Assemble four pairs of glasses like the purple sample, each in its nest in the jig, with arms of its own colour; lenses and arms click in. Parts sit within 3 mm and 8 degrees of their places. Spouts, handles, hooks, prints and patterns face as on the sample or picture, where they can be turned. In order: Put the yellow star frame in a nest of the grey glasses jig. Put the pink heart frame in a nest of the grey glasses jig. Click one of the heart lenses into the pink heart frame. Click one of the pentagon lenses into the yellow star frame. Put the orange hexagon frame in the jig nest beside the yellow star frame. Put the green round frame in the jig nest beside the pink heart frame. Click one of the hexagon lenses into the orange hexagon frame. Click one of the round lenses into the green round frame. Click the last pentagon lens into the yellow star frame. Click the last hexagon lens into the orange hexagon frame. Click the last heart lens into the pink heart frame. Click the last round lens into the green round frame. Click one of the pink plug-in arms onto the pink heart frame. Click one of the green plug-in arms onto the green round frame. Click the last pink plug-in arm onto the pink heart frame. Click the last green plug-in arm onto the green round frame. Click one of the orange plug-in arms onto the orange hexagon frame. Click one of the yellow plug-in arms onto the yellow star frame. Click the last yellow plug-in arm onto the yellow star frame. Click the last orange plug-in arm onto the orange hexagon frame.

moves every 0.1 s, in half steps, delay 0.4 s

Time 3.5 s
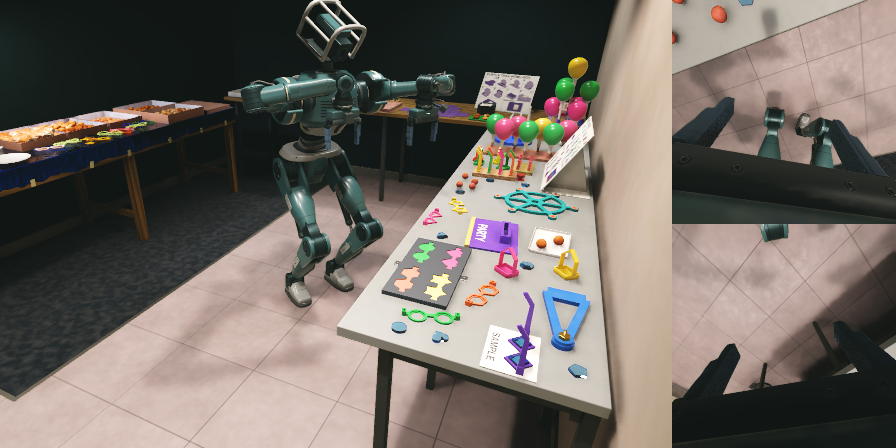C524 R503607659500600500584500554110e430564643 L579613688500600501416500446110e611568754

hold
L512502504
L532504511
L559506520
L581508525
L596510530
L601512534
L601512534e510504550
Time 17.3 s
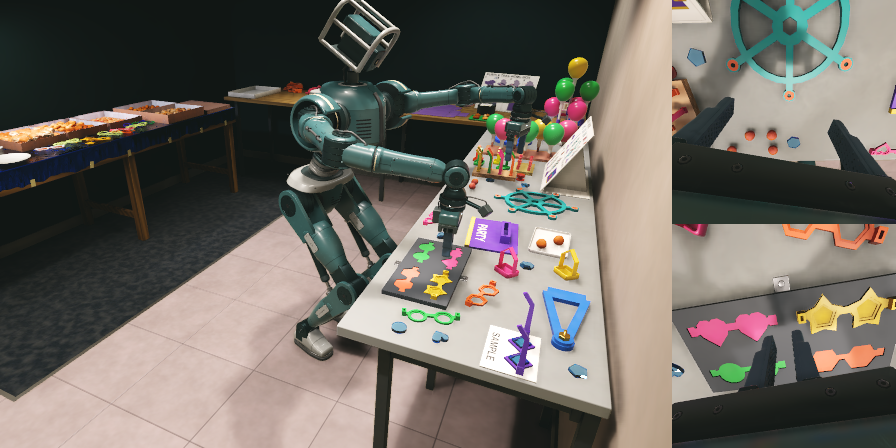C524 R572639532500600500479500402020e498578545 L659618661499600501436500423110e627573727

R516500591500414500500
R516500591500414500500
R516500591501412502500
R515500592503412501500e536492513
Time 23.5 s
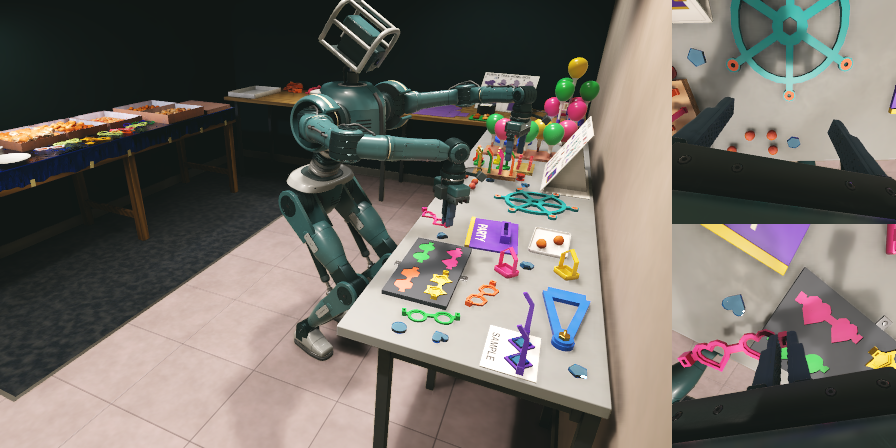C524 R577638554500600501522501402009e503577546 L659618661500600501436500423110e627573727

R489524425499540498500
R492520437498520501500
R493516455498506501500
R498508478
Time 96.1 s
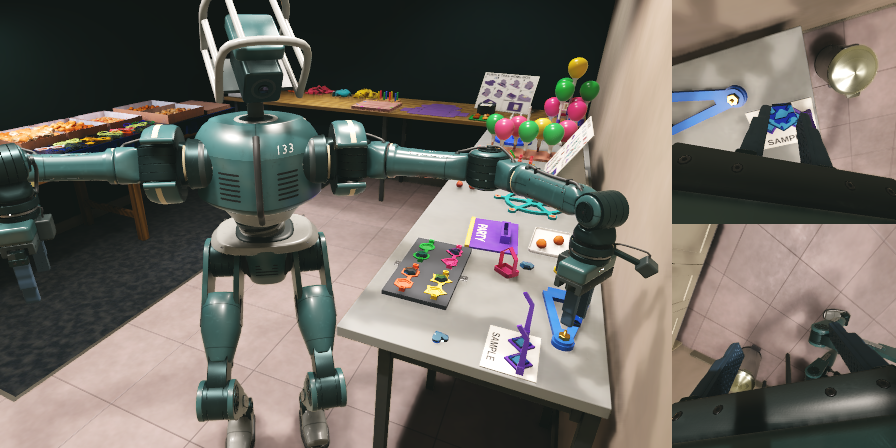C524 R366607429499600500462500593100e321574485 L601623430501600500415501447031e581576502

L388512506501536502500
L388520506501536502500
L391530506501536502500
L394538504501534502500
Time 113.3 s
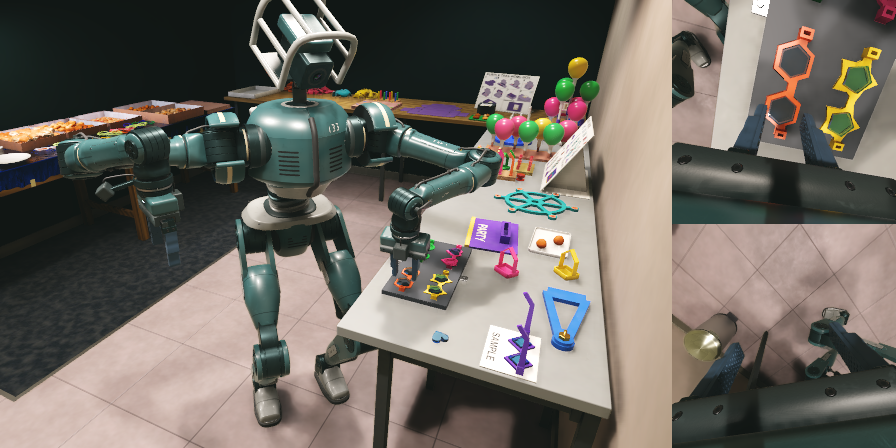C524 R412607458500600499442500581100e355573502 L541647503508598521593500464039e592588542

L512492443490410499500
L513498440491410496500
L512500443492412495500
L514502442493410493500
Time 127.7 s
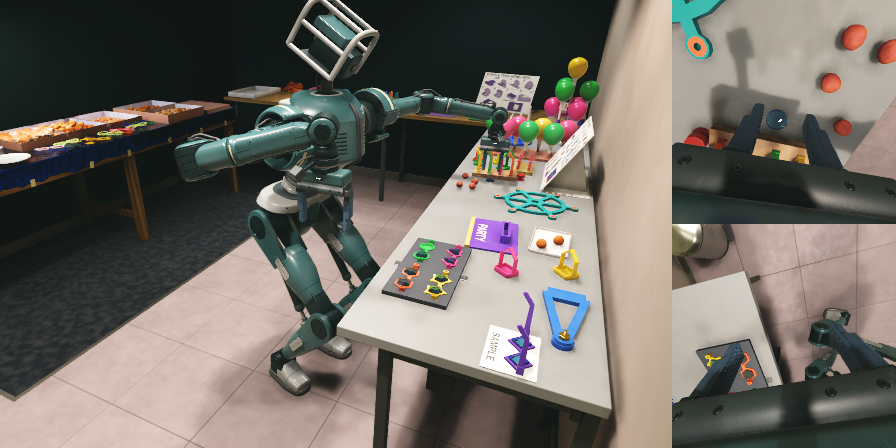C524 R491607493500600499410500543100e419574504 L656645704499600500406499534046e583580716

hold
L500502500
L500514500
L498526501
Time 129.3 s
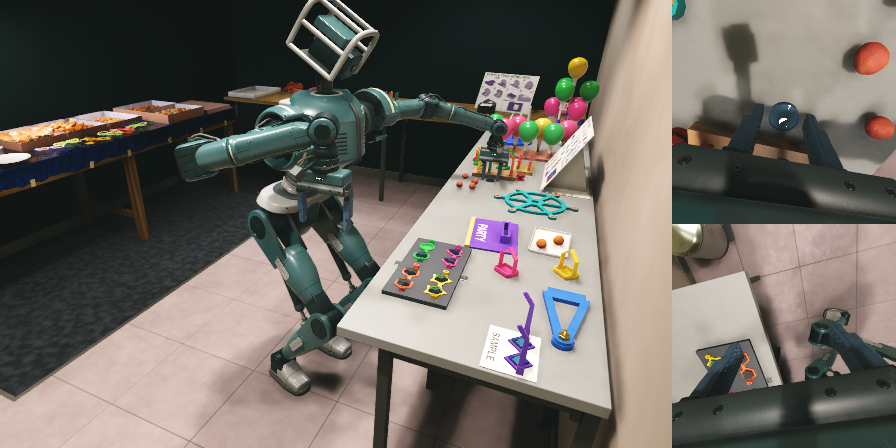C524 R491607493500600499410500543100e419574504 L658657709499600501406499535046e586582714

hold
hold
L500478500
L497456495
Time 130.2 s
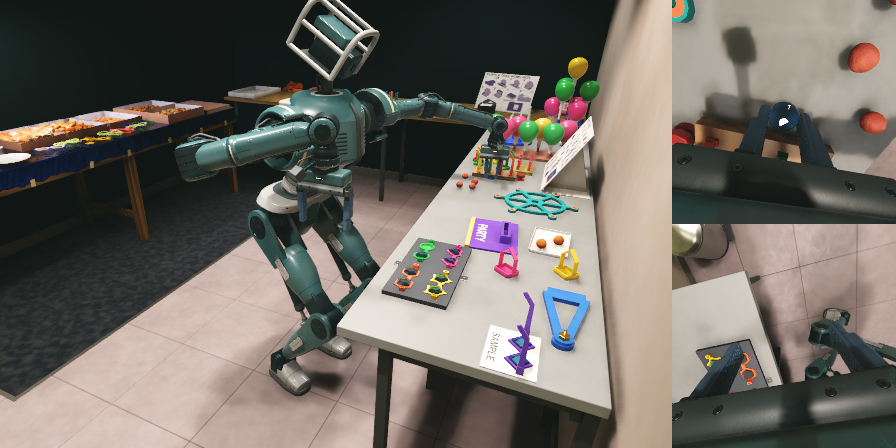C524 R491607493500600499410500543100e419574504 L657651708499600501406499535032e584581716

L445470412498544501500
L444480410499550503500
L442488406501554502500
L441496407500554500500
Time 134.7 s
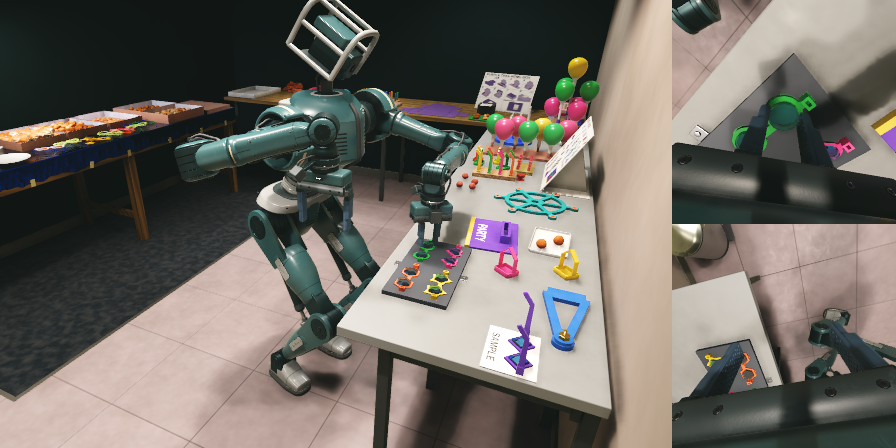C524 R491607493500600499410500543100e419574504 L564655555499600500599501516032e596599623

hold
hold
hold
L500520500
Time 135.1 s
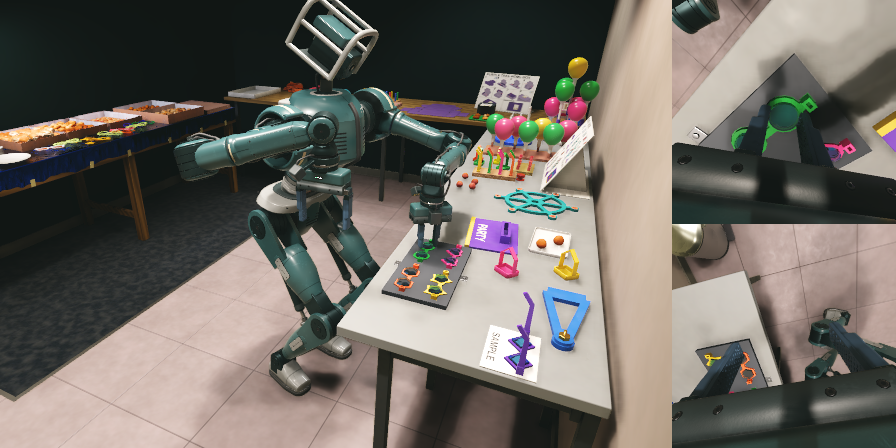C524 R490607494500600499410501543100e419574504 L564655555500600500599500516032e596599623

L500504500
L500500500
L500500500500500500510
L500500500500500500508
hold
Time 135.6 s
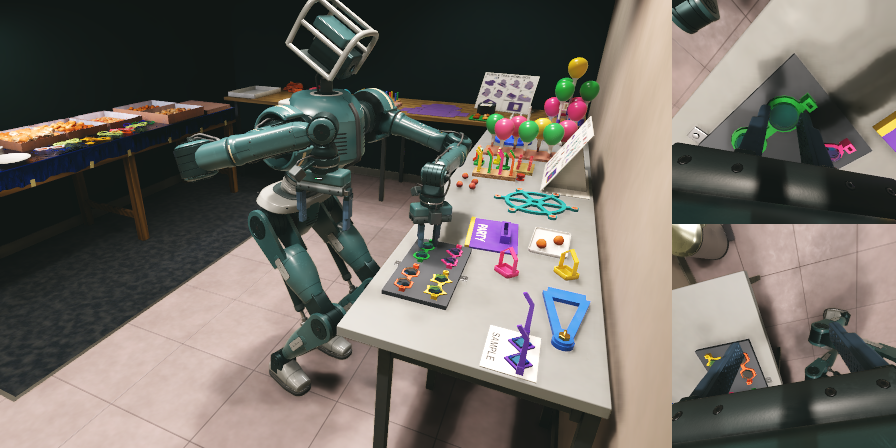C524 R491607493500600499410500543100e419574504 L564655555500600500599500516032e596599623

hold
L500496500
L501476502
L505456509
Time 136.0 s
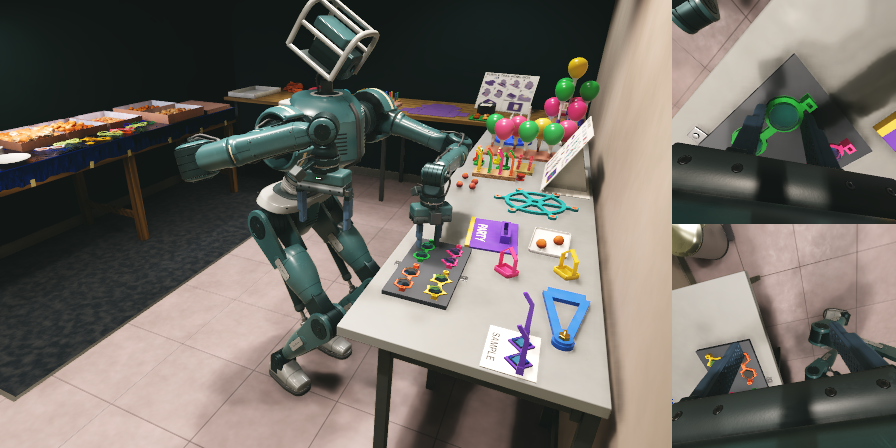C524 R491607493500600499410500543100e419574504 L564655555499600500599501516040e596599623

L524450535500496500500
L544456564501488502500e537472564
L556462583501474502500
L558466591503460501500
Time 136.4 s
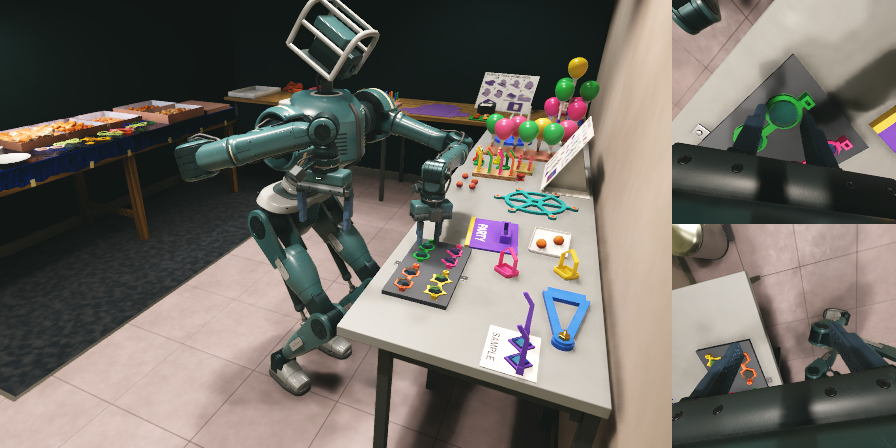C524 R491607493500600499410500543100e419574504 L564650556499600500599501516040e597597624

L558468591506444501500
L560470590506430501500
L561470591505420504500
L559472593505416504478
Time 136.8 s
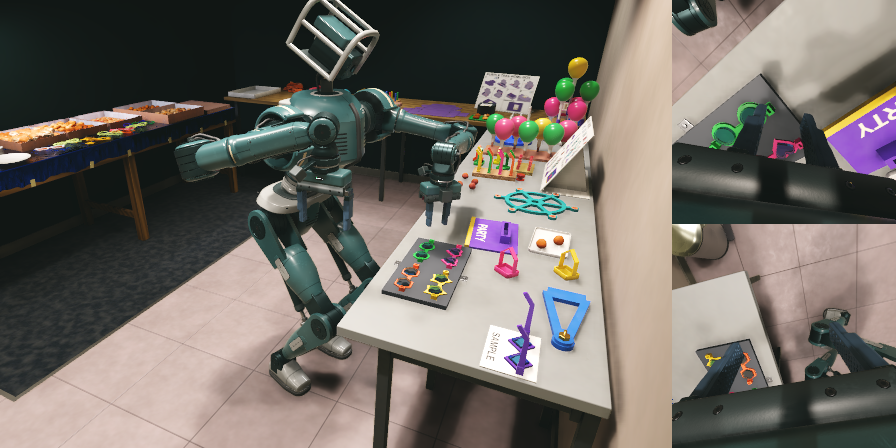C524 R491607493500600499410500543100e419574504 L575641572499600501594501533040e604592641

L559474593505418504500
L561478591503416505500
L561482591503416505500
L559486593503416505500e474478606
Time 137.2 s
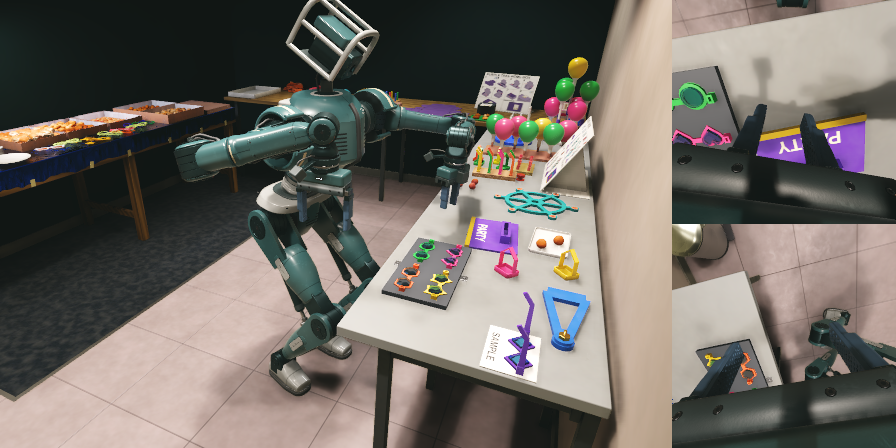C524 R491607493500600499410500543100e419574504 L587635592496600502562501578034e607590663

L561490591501418506500
L564494592500418504500
L563496590500418504500
L563496590500418504500
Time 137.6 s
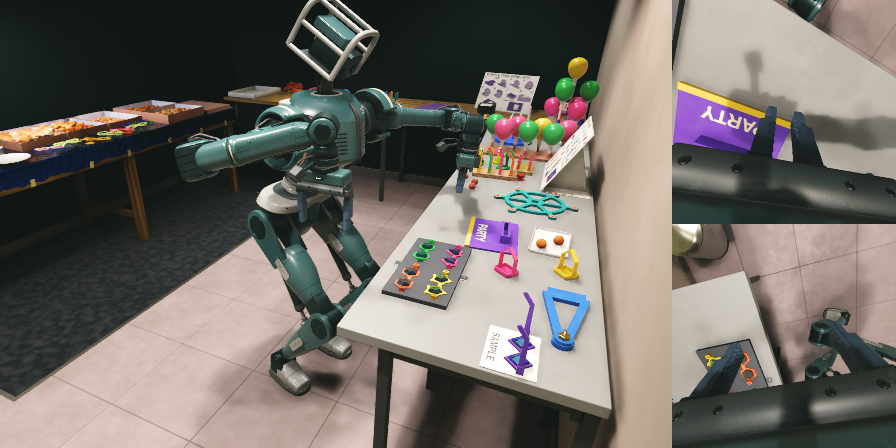C524 R491607493500600499410500543100e419574504 L600631612491600500505500600018e603586686

L564498592498416504500
L564498592498416504500
L563498590497418502500
L566498591497418502500
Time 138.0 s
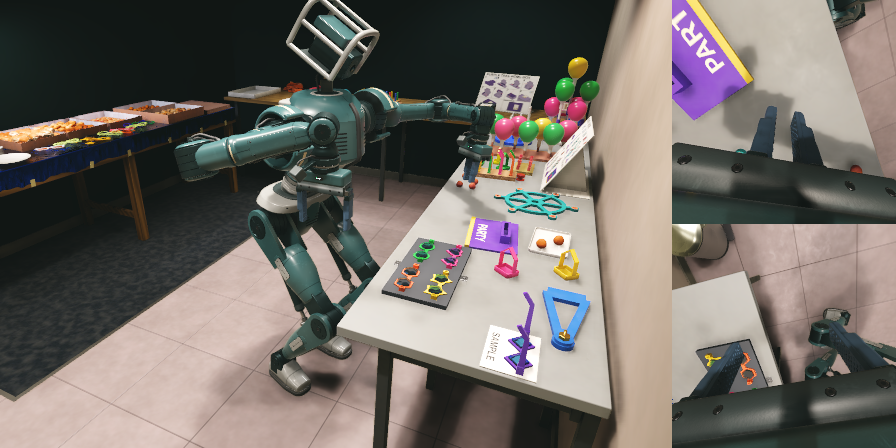C524 R491607493500600499410500543100e419574504 L615629634489599493439499579018e593582705

L567498593497418502500
L566498591496418500500
L567498593496416500500
L568496595494416499500e476498522
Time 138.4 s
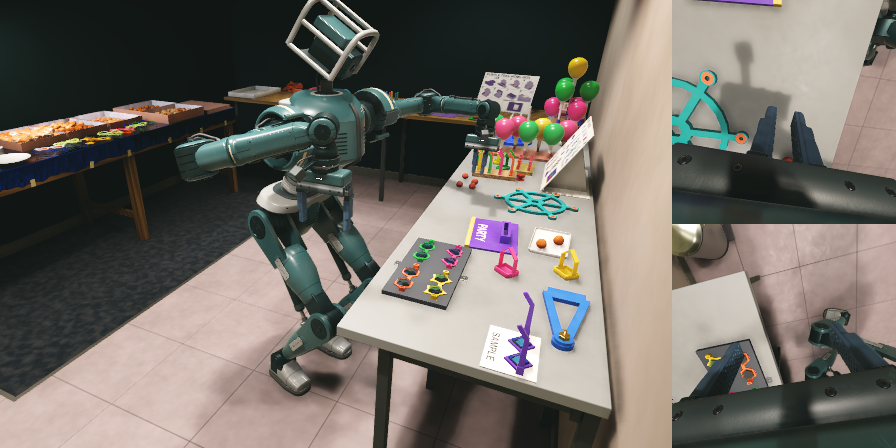C524 R491607493500600499410500543100e419574504 L628629654494599485404499529018e582578717

L567498593496418498500e481500514
L568498595496418498500
L566498596496418498500
L567496597498420497500
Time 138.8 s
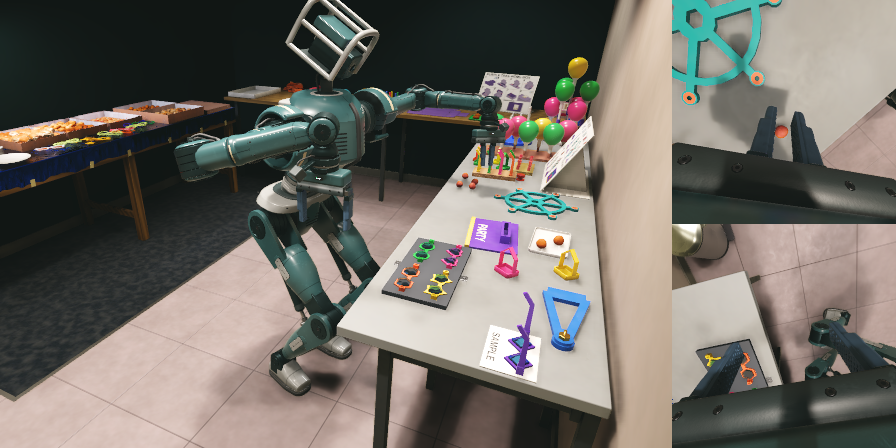C524 R491607493500600499410500543100e419574504 L641628672504598482403499476018e575576723

L566496596500432496500
L564498592500444496500
L559498588499462498500
L553498578499478498500
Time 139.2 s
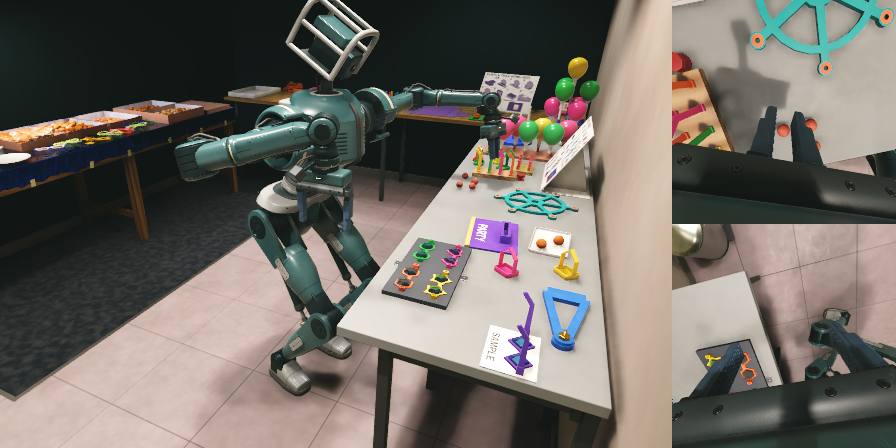C524 R491607493500600499410500543100e419574504 L655628693516598486435499424018e574576724

L544498560501490497500
L532498544
L518500522
L506500506
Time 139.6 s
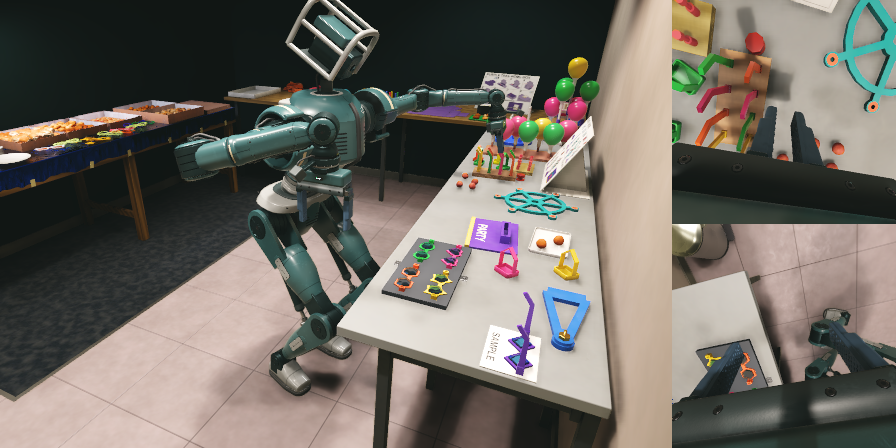C524 R491607493500600499410500543100e419574504 L668627714522597491462500408018e580578719

hold
hold
L500520500
L498538501
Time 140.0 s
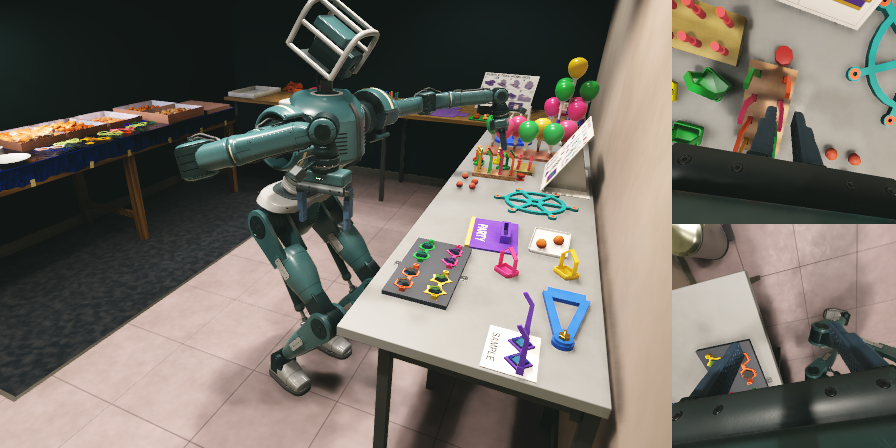C524 R491607493500600499410500543100e419574504 L671627718522597491462500407018e584579715

L500552500
L500554500500502500500
L500548500
L500534500
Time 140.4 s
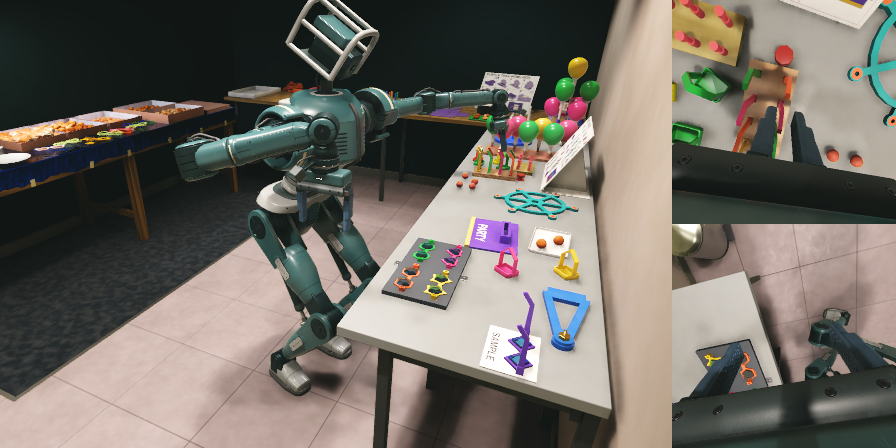C524 R491607493500600499410500543100e419574504 L671631718522597491462500408018e584579716

L499520498
L500510500
hold
hold
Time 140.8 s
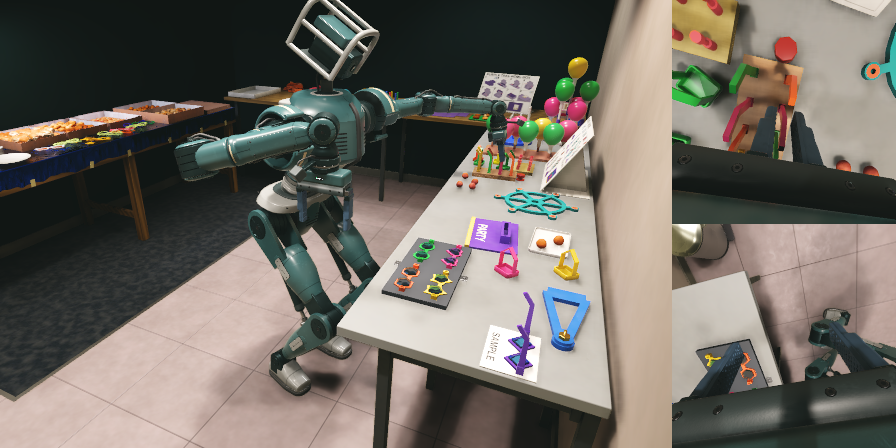C524 R491607493500600499410500543100e419574504 L671641718522597491461500408018e584580715

hold
L499500498500500500482
hold
hold
hold
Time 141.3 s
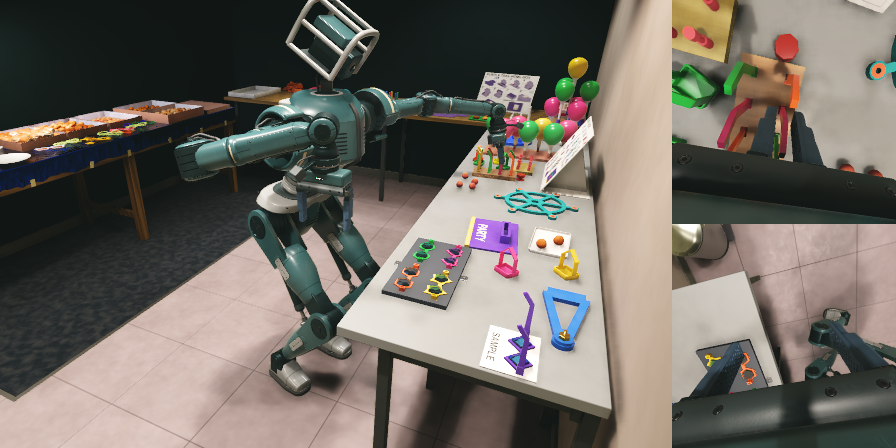C524 R491607493500600499410500543100e419574504 L671642718522597491461500408018e584580715

hold
hold
hold
hold
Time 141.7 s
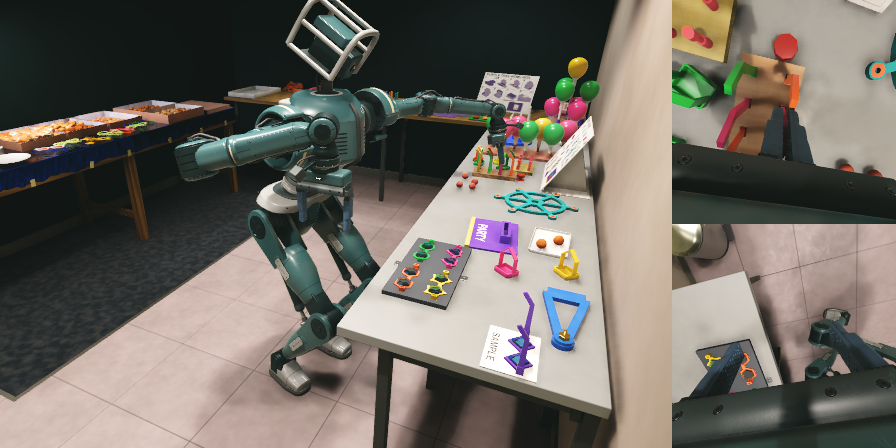C524 R491607493500600499410500543100e419574504 L671642718522597491461500408005e584580716

L500478500
L498454497
L487440475
L475442447
L462456423
L452474407
L448482400e478496521
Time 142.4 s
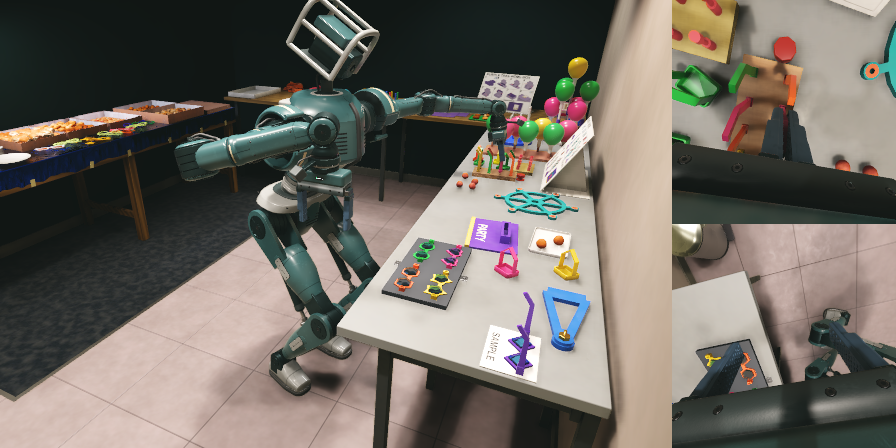C524 R491607493500600499410500543100e419574504 L670636717522597491461500408005e582579717

L447484399
L447484399
L447484399499502503500
L447484399
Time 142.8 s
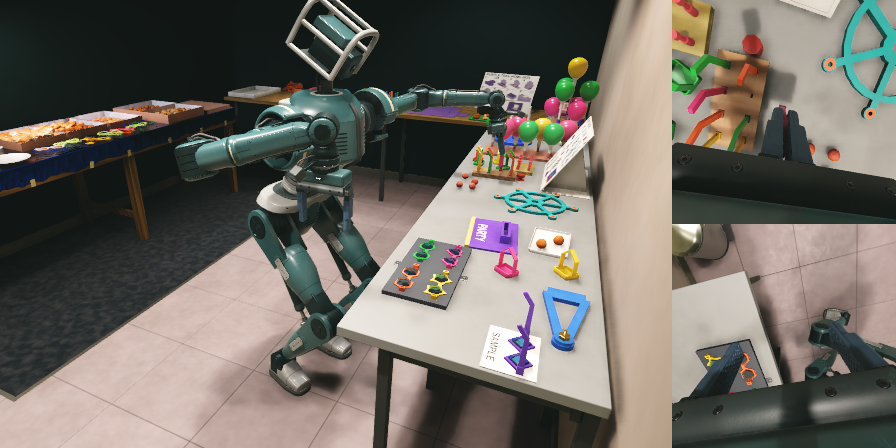C524 R491607493500600499410500543100e419574504 L662627700523597492461501408005e576576722

L449486398
L448490400
L446490397500502500500
L447492399
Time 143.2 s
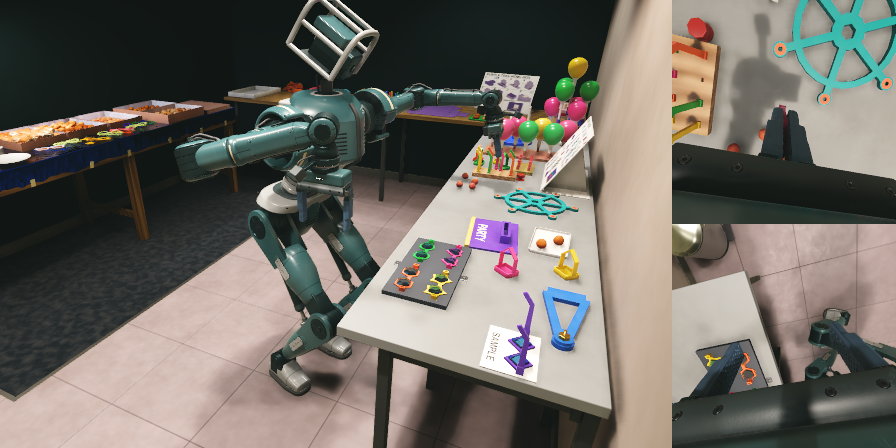C524 R491607493500600499410500543100e419574504 L650623676522597491461501408005e576576723

L450494399498502501500
L449498398
L447498399
L447500399500502500500e551514438
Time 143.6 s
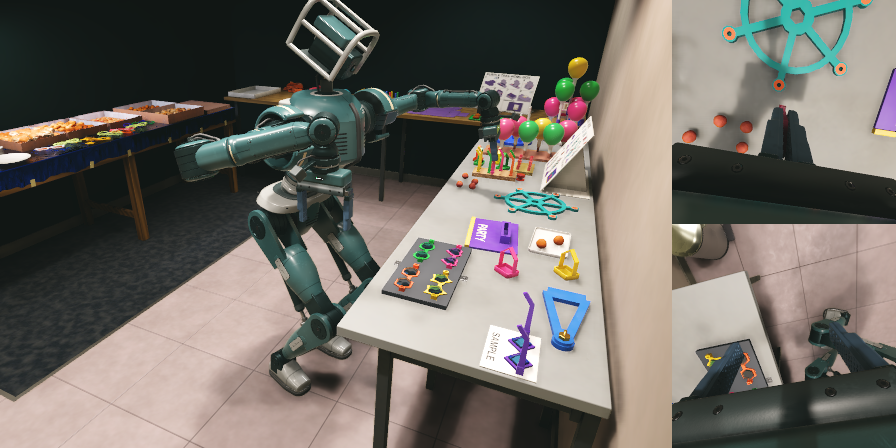C524 R491607493500600499410500543100e419574504 L639621654522597492460501408005e581578718

L446500397e552510428
L447500399e549512420
L447500399
L447500399
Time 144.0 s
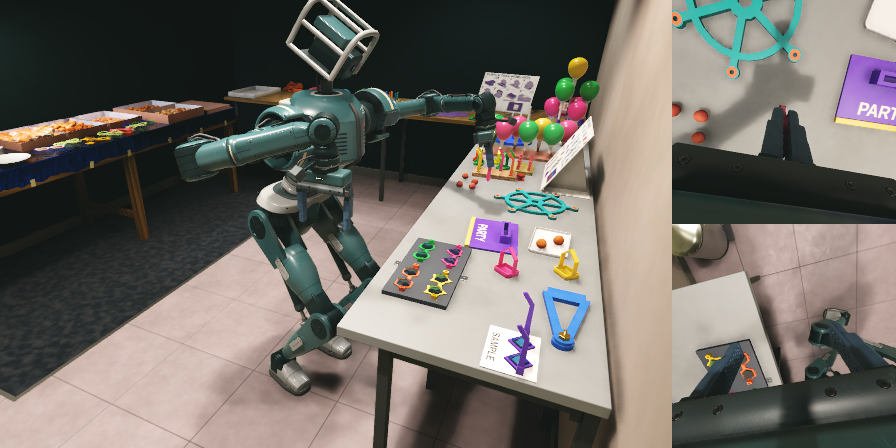C524 R491607493500600499410500543100e419574504 L629621635522597491459501409005e592582707

L447500399500502500500
L448502400
L449504398
L448506400
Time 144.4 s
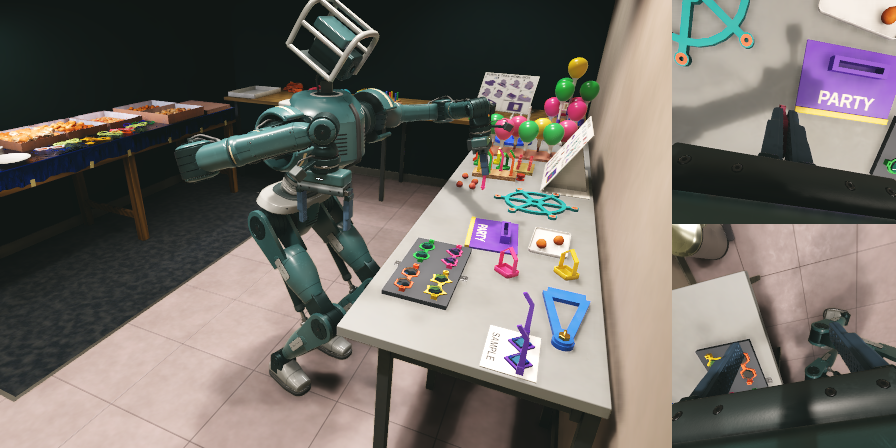C524 R491607493500600499410500543100e419574504 L618621613522597491459501409005e602584688

L448508400500502500500
L448512400
L447516399e488502397
L448518400498502501500e479502398
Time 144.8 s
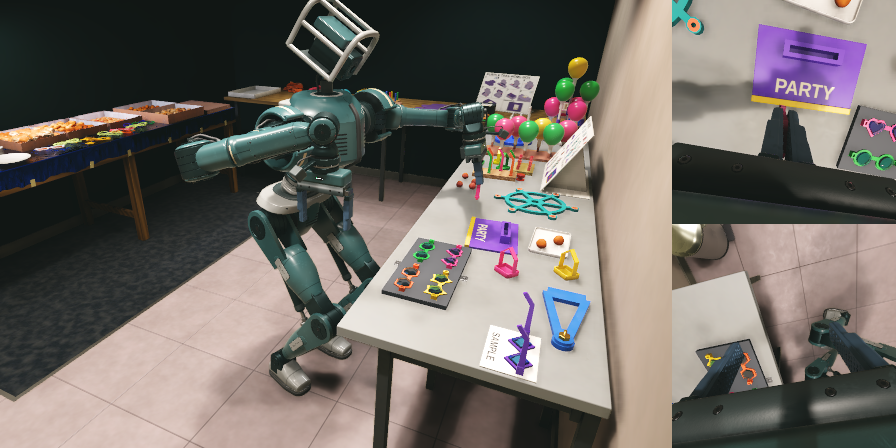C524 R491607493500600499410500543100e419574504 L606621588522597491458501409005e607587665

L449518402e473502404
L449522402
L448520400
L448522400
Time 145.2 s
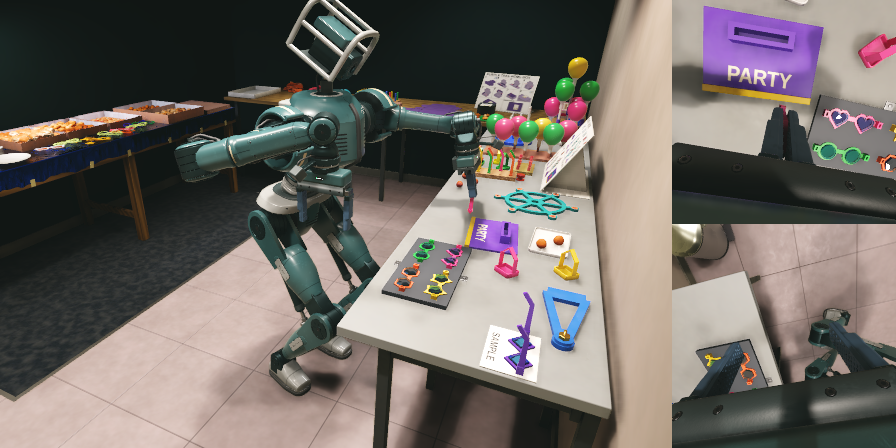C524 R491607493500600499410500543100e419574504 L596624569522597491457502410005e605587641

L449522402
L454520411
L460516424499502498500
L469512439
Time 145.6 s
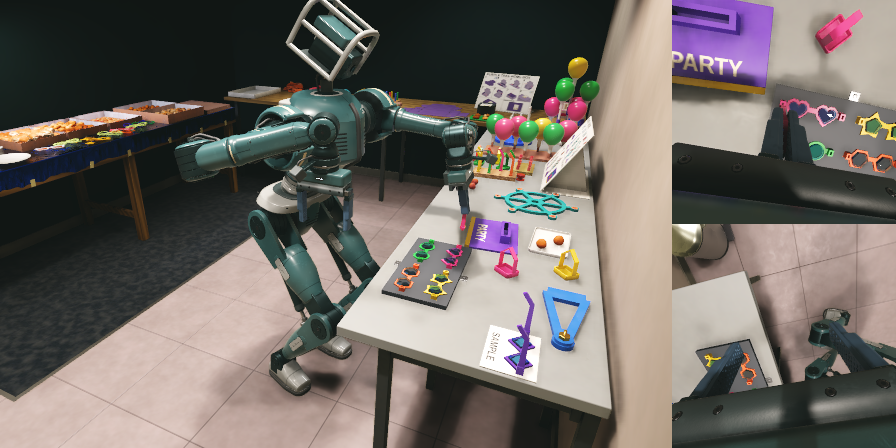C524 R491607493500600499410500543100e419574504 L586628548521597491457501410005e596588620

L477508455e465494465
L489504474e480490479
hold
hold
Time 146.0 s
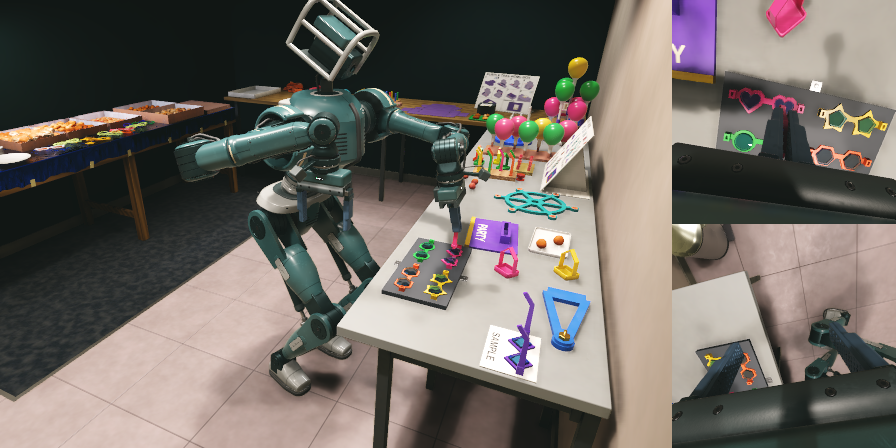C524 R491607493500600499410500543100e419574504 L576633529522597491456502410005e585588605

L501500502
L501502502
L501512502498500501500
L501522502
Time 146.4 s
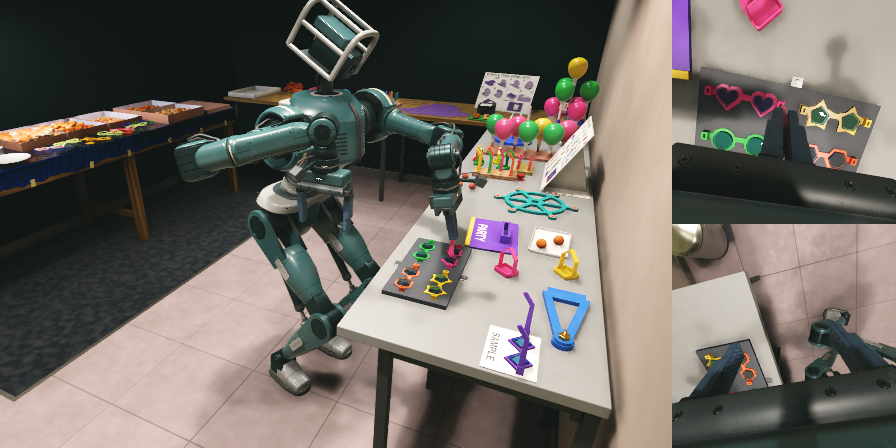C524 R491607493500600499410500543100e419574504 L574633525522597491456501410005e582587603

L498526501
L498524501
L500518500
L500514500
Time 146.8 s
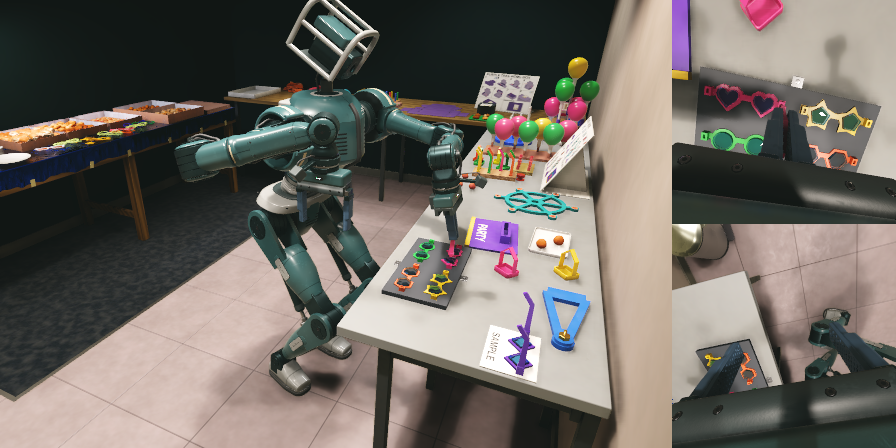C524 R491607493500600499410500543100e419574504 L574635526522597490456500410005e583589603

L500514500
L500516500
L502516499
L502520499
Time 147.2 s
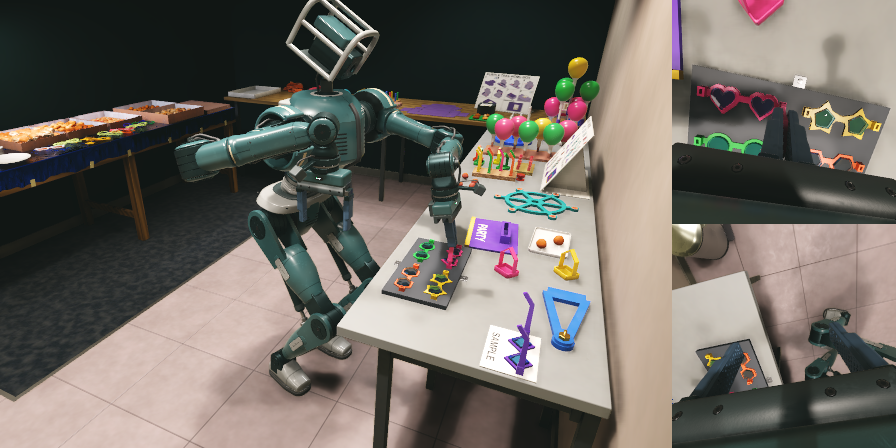C524 R491607493500600499410500543100e419574504 L574639526522597490456500410005e582591604

hold
L503522501
hold
hold
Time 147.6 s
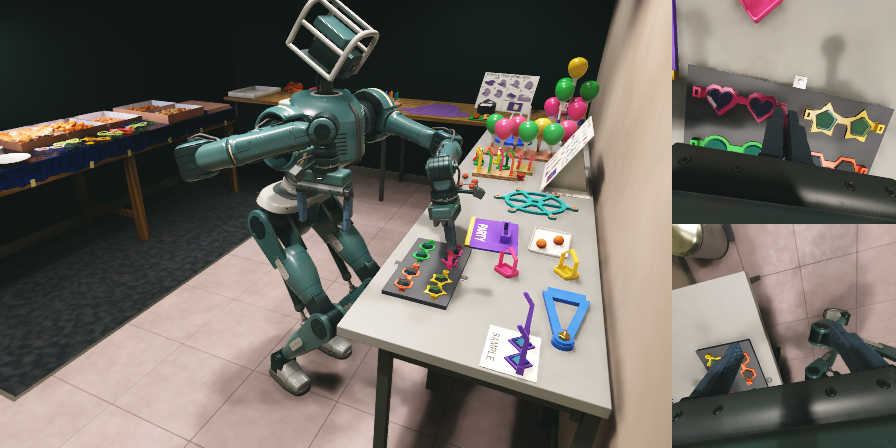C524 R490607493500600499410500543100e419574504 L574641526522597490456500410005e582592603

L503512501
L501504502
L501502502
L501500502500500500514
hold
L500500500
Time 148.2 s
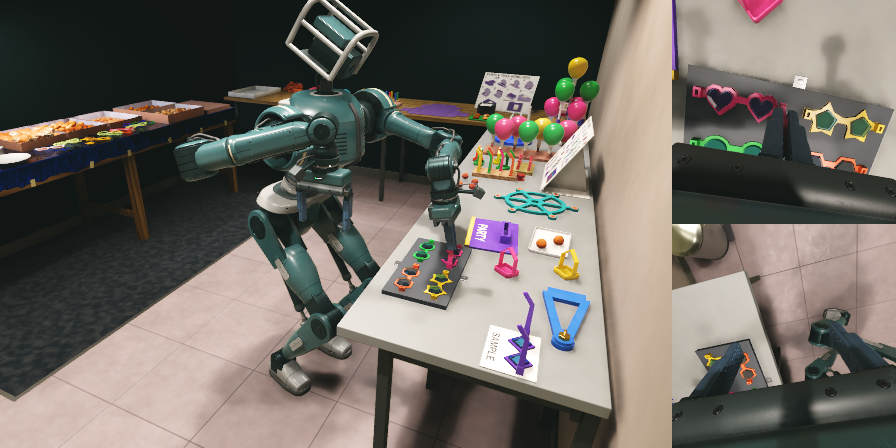C524 R490607493500600499410500543100e419574504 L574641526522597489456500410005e582592604

hold
L499496498
L500478500
L500454500
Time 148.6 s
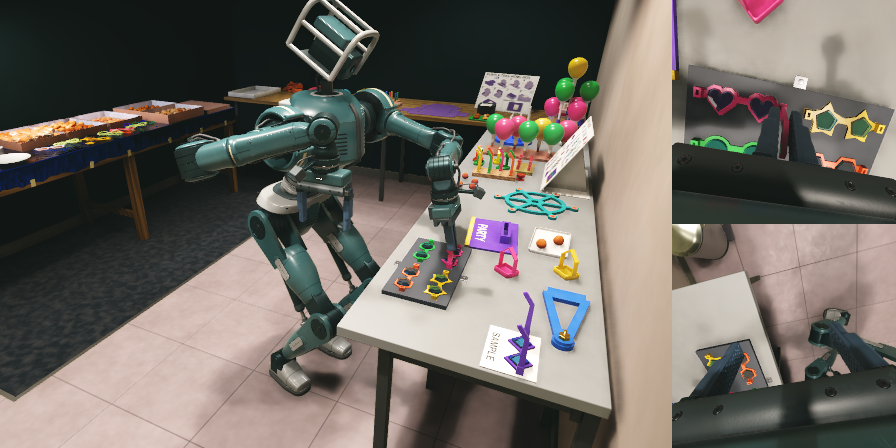C524 R491607493500600499410500543100e419574504 L574641526522597489456500410019e582592604

L502426503
L508408509e510452505
L520402525e523446519
L534410540501500502500
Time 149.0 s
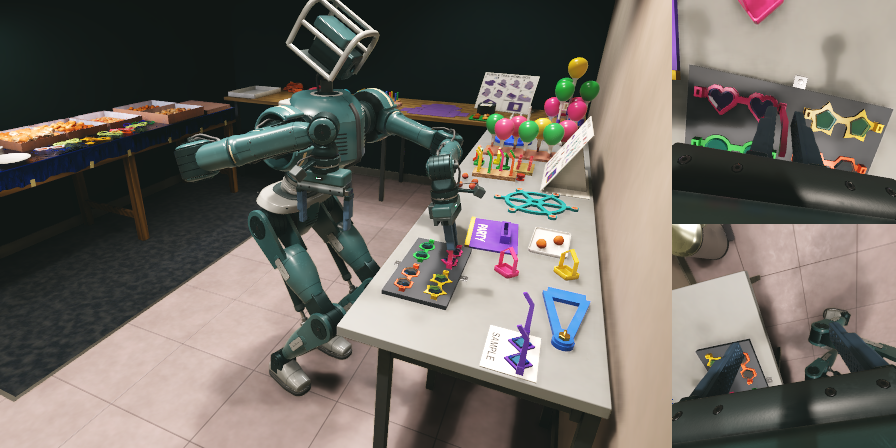C524 R491607493500600499410500543100e419574504 L574638526522597490456500410019e583590603

L548428559
L559452572502498503500e553464563
L567472581502498503500e558470579
L570486586502498503500e556476590
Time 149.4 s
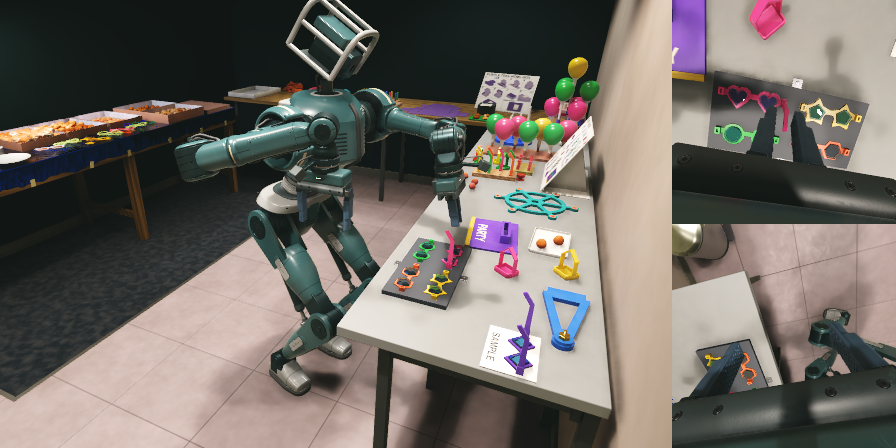C524 R491607493500600499410500543100e419574504 L577619529522597489456500410019e587580607

L570498586502498503500e549488594
L570500586503498505500e539496586
L570500586
L570502586502500503500
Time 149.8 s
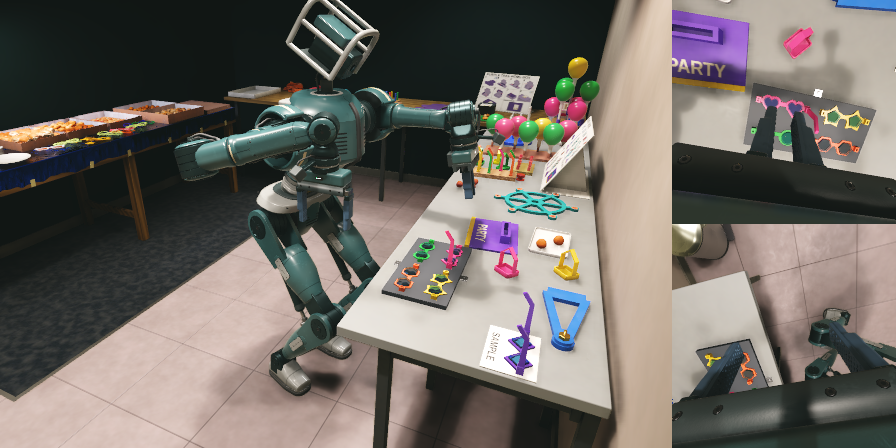C524 R491607493500600499410500543100e419573504 L592609547519598490457500410019e598574623

L570502586502500503500
L569500585503498505500
L569500585
L569500585502498503500e504500580
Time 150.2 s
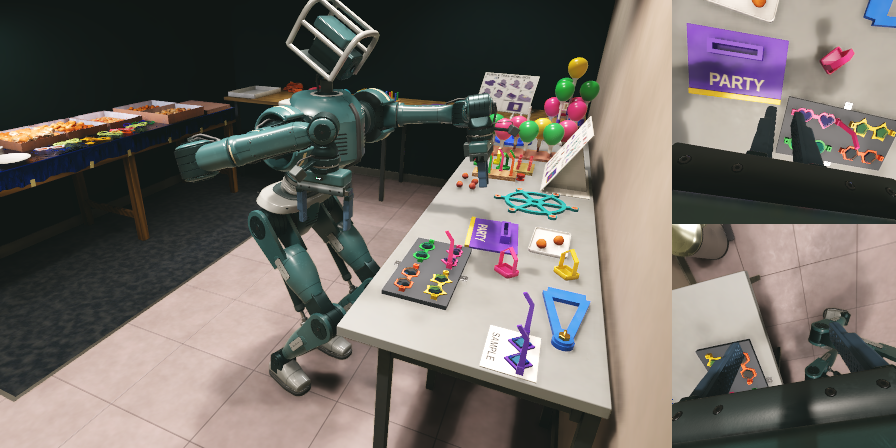C524 R491607493500600499410500543100e419574504 L606609566517598491457499410019e606575643

L570502586502498503500e501498577
L570500586502500503500
L566502588504500502500
L563500590504498502500
